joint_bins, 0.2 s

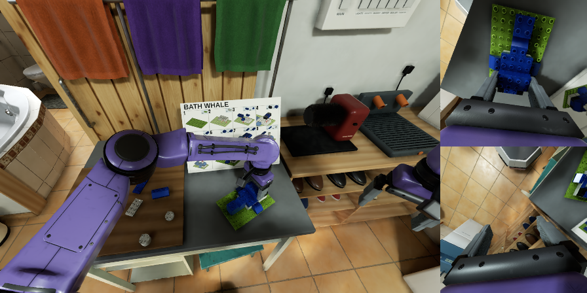R joints 151 95 53 128 43 145 -171, 351 -377 237, 0 0 -100, 50 86 0, 94. L joints 101 -4 67 70 -46 -85 42, 495 -92 67, 0 0 -100, 79 61 0, 62. Torso joints 755. Base. Camera 132 6 634, 71 5 -70, 7 -100 0

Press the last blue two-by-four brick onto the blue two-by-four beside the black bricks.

128 128 128 128 128 127 128 255 127 128 127 129 127 129 128 142 128 128 128 128
